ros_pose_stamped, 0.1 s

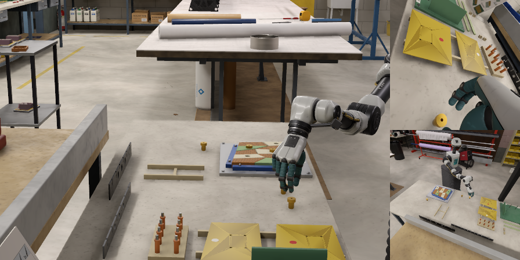R 759 -265 852, 0 0 -100, 100 0 0, 36, tips 15 22 125, 24 72 125, 6 72 126, -10 40 66, -22 39 60. Base. Camera 2320 410 1473, -81 -52 -27, -54 84 1
pose: {position: {x: 0.7593, y: -0.2649, z: 0.8518}, orientation: {x: -0.708, y: -0.706, z: 0.000, w: 0.002}}
gripper: {position: 0.0356}
thumb: {thumb_x: 0.0153, thumb_y: 0.0216, thumb_z: 0.1245}
index: {index_x: 0.0239, index_y: 0.0722, index_z: 0.1254}
middle: {middle_x: 0.0063, middle_y: 0.0723, middle_z: 0.1255}
ring: {ring_x: -0.0097, ring_y: 0.0402, ring_z: 0.0663}
little: {little_x: -0.0215, little_y: 0.0390, little_z: 0.0598}
base: {forward: 0.0000, left: 0.0000, turn_left: 0.000}

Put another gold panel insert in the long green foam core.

pose: {position: {x: 0.7587, y: -0.2657, z: 0.8408}, orientation: {x: -0.708, y: -0.706, z: 0.000, w: 0.002}}
gripper: {position: 0.0355}
thumb: {thumb_x: 0.0154, thumb_y: 0.0216, thumb_z: 0.1246}
index: {index_x: 0.0235, index_y: 0.0726, index_z: 0.1251}
middle: {middle_x: 0.0063, middle_y: 0.0715, middle_z: 0.1251}
ring: {ring_x: -0.0101, ring_y: 0.0401, ring_z: 0.0661}
little: {little_x: -0.0212, little_y: 0.0394, little_z: 0.0594}
base: {forward: -0.0001, left: 0.0000, turn_left: 0.000}
